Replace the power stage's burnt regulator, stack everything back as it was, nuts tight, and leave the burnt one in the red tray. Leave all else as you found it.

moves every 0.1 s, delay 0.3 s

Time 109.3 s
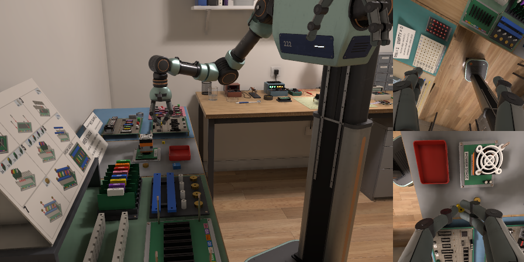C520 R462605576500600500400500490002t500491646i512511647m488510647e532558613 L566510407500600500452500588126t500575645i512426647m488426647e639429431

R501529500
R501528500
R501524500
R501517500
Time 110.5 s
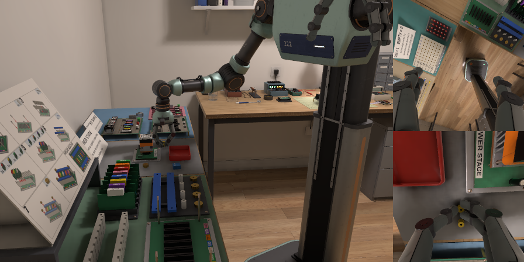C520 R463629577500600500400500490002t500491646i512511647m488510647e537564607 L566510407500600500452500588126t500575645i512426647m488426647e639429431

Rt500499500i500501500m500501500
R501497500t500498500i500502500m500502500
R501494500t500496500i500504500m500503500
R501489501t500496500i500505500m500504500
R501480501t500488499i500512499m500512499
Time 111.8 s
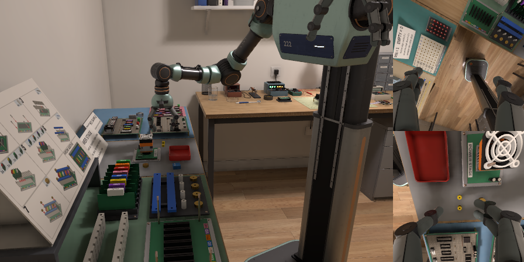C520 R463610577500600500400500490058t500462646i512537647m488537647e533559613 L566510407500600500452500588126t500575645i512426647m488426647e639429431

R482497464
R483500465
R484500469
R488505478
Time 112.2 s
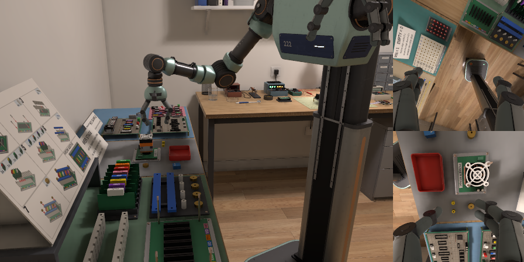C520 R456602567500600500400500490060t500461645i512538647m488538647e526560600 L566510407500600500452500588126t500575645i512426647m488426647e639429431

R493511487
R498516494
R500516499
R501513501
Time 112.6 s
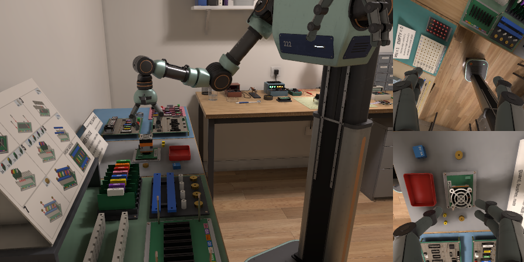C520 R449603554501600500400501490060t500461645i512538647m488538647e521559585 L566510407500600500452500588126t500575645i512426647m488426647e639429431

R501509501
hold
hold
hold
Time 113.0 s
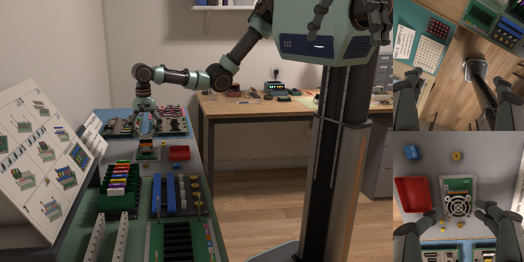C520 R448609552500600500400500490060t500461645i512538647m488538647e521560582 L566510407500600500452500588126t500575645i512426647m488426647e639429431

hold
hold
R500499501
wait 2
R501499501
hold
Rt500504500i500496500m500496500
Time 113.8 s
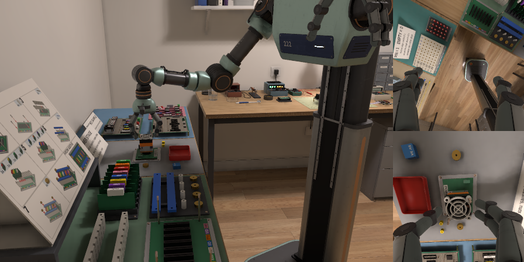C520 R448611553500600500400500490060t500461645i512538647m488538647e522560582 L566510407500600500452500588126t500575645i512426647m488426647e639429431

Rt500505500i500495500m500495500
Rt500505500i500495500m500495500
Rt500505500i500495500m500495500
Rt500505500i500495500m500495500
Rt500505500i500495500m500495500
Rt500505500i500495500m500495500
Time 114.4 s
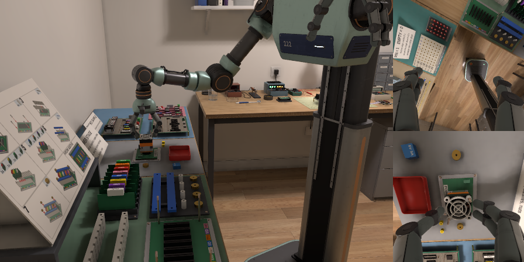C520 R448611553500600500400500490051t500465645i512534647m488534647e522560582 L566510407500600500452500588126t500575645i512426647m488426647e639429431

Rt500501500i500495500m500499500
Rt500503499i500498499m500498499
Rt500505499i500497499m500497499
Ri500498499
Ri500497500m500497500
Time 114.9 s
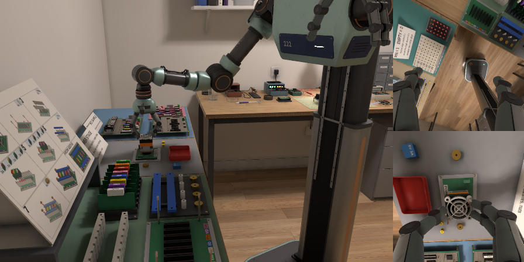C520 R448610553500600500400500490043t500469646i512530647m488530647e522560582 L566510407500600500452500588126t500575645i512426647m488426647e639429431

Rt500505499
R501496501
R501493501
R501490501
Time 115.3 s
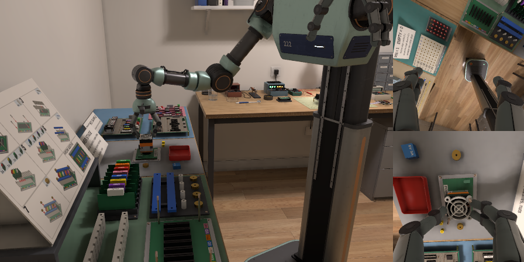C520 R448610553500600500400500490043t500470646i512530647m488530647e522560582 L566510407500600500452500588126t500575645i512426647m488426647e639429431

R501489501
R500488500
R500488500
R501488496
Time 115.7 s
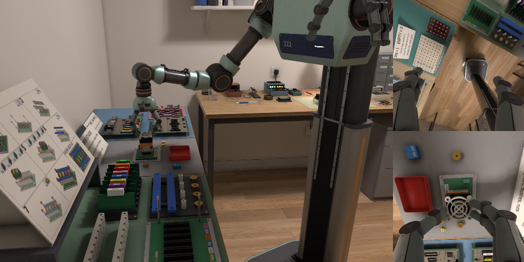C520 R448608553500600500400500490043t500470645i512530647m488530647e522560582 L566510407500600500452500588126t500575645i512426647m488426647e639429431

R502489490
R504493477
R506497467
R507500459
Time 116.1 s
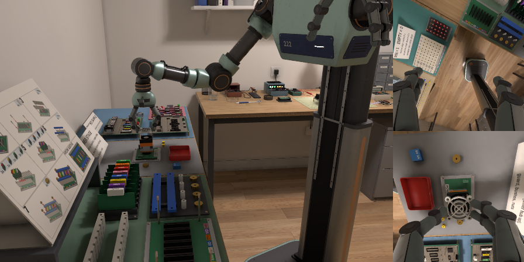C520 R448603551500600500400500490043t500470645i512530647m488530647e521559582 L566510407500600500452500588126t500575645i512426647m488426647e639429431

R507502457
R506509461
R505518468
R504529481
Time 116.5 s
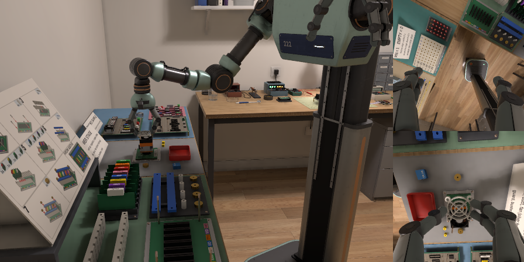C520 R449603537500600500400500490043t500470645i512530647m488530647e521559572 L566510407500600500452500588126t500575645i512426647m488426647e639429431

R502535492
R501536499
R501534501
R501525501
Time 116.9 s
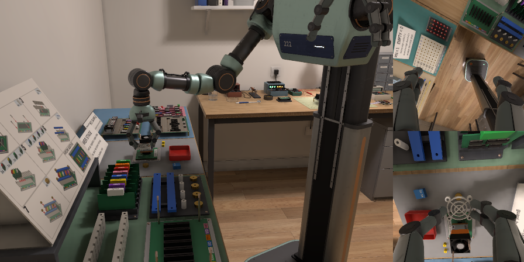C520 R451612525501600500400501490043t500470645i512530647m488530647e522558561 L566510406500600500452500588126t500575645i512426647m488426647e639429431

R501517501
R500509501
R501506501
hold
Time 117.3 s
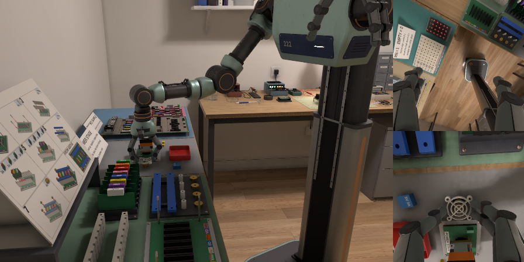C520 R451625525500600500400500490043t500470645i512530647m488530647e522557560 L566510407500600500452500588126t500575645i512426647m488426647e639429431

hold
hold
hold
Rt500502500i500498500m500498500
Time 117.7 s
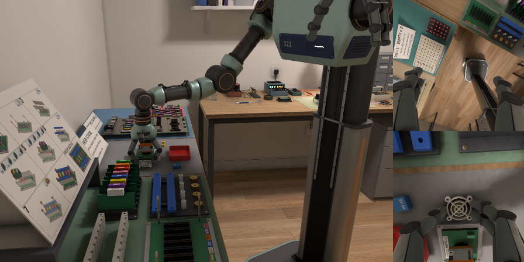C520 R451627525500600500400500490043t500470645i512530647m488530647e522557559 L566510407500600500452500588126t500575645i512426647m488426647e639429431

Rt500501500i500499500m500499500
R501498501t500498500i500502500m500502500
R501496501t500497500i500503500m500503500
R501491501t500496500i500504500m500505500
R500484501t500493500i500507500m500507500
R500471501
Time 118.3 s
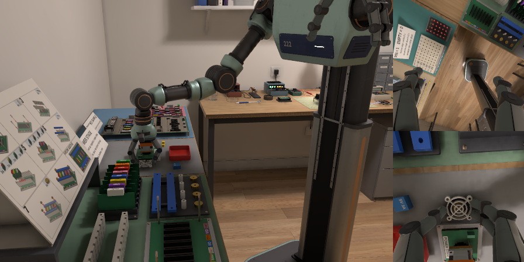C520 R451627525500600500400500490044t500469646i512530647m488530647e522557560 L566510407500600500452500588126t500575645i512426647m488426647e639429431

R500460502
R500453506
R499455513
R497466528
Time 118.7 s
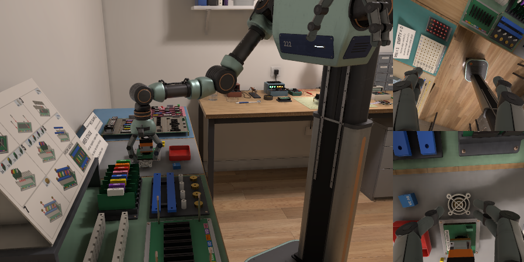C520 R451621525500600500400500490056t500463646i512536647m488536647e522558560 L566510407500600500452500588126t500575645i512426647m488426647e639429431

R495482541
R494493549
R494499549
R496505539
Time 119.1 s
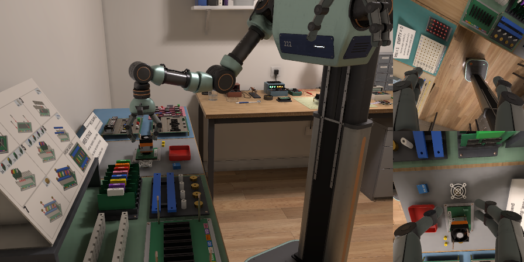C520 R450603530500600500400500490059t500461646i512538647m488538647e521558565 L566510406500600500452500588126t500575645i512426647m488426647e639429431

R497511528
R499519513
R501524504
R502522500
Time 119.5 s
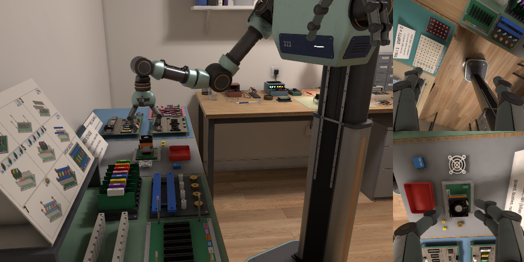C520 R448603549500600500400500490059t500461646i512538647m488538647e520559580 L566510407500600500452500588126t500575645i512426647m488426647e639429431

R501514500
hold
R501501501
hold
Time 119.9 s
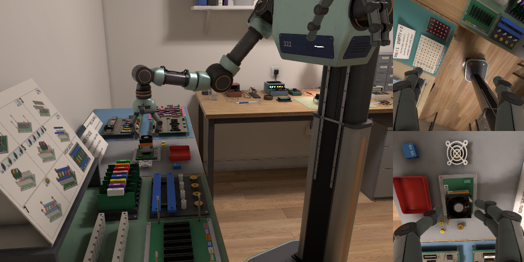C520 R448611553501600500400501490059t500461646i512538647m488538647e522560582 L566510407500600500452500588126t500575645i512426647m488426647e639429431

hold
Rt500504500i500495500m500496500
Rt500505500m500495500
Rt500505500i500495500m500495500
Rt500505500i500494500m500494500
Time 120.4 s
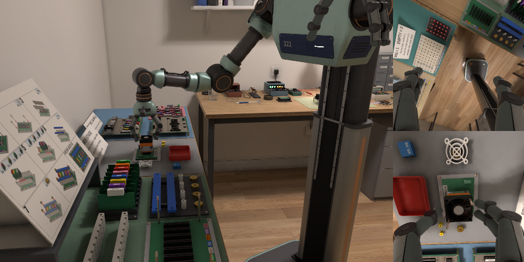C520 R448613553500600500400500490059t500461646i512538647m488538647e522560582 L566510407500600500452500588126t500575645i512426647m488426647e639429431

Rt500505500i500494500m500494500
Rt500506500i500494500m500494500
Rt500503499i500497499m500498499
Rt500506498i500495498m500495498
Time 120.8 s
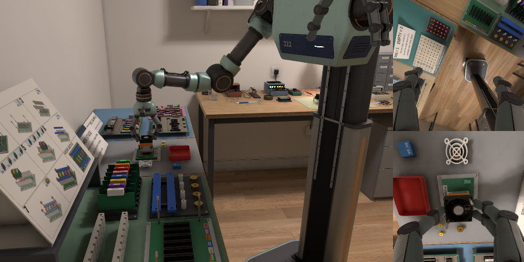C520 R448613553500600500400500490048t500467646i512532647m488532647e522560582 L566510407500600500452500588126t500575645i512426647m488426647e639429431

Rt500510497i500493498m500493498
hold
Ri500493499m500493499
hold
R501498500
R501495500
R501491501
R501488501
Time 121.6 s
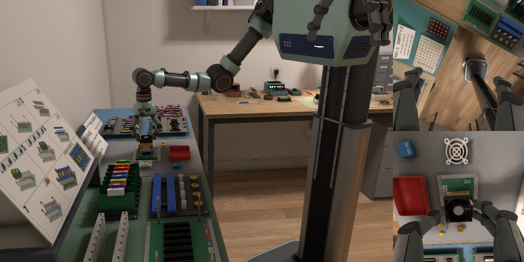C520 R448613553500600500400500490046t500469645i512531647m488531647e522560582 L566510407500600500452500588126t500575645i512426647m488426647e639429431

R501487501
R501487501
R501487501
R501487500
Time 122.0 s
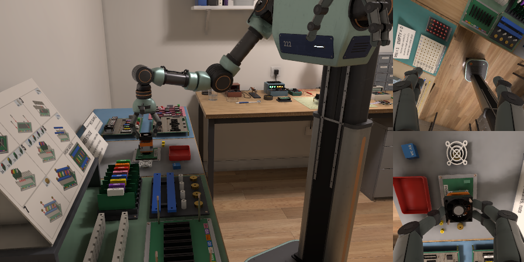C520 R448610552500600500400500490046t500469645i512531647m488531647e522560582 L566510407500600500452500588126t500575645i512426647m488426647e639429431

R501486500
R501487496
R502488490
R504492479
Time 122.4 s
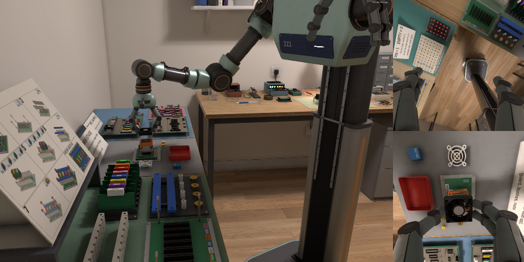C520 R448605552500600500400500490046t500469645i512531647m488531647e521560583 L566510407500600500452500588126t500575645i512426647m488426647e639429431

R505497468
R506500460
R506502458
R506508460
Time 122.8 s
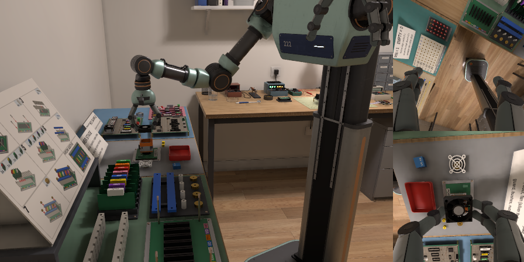C520 R449601546500600500400500490046t500469645i512531647m488531647e520559579 L566510407500600500452500588126t500575645i512426647m488426647e639429431

R506516467
R504526480
R502533491
R501536498
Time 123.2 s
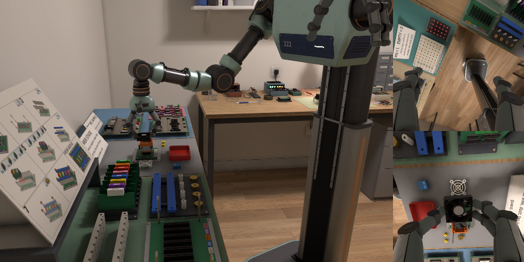C520 R450604529501600500400501490046t500469645i512531647m488531647e521558565 L566510406500600500452500588126t500575645i512426647m488426647e639429431

R501532501
R501525501
R501516501
R501508500
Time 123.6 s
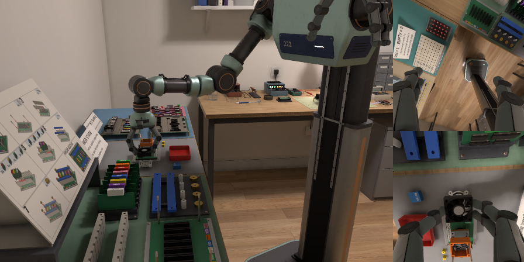C520 R451617525501600500400501490046t500469645i512531647m488531647e522558560 L566510407500600500452500588126t500575645i512426647m488426647e639429431

R501505501
R501503501
hold
hold
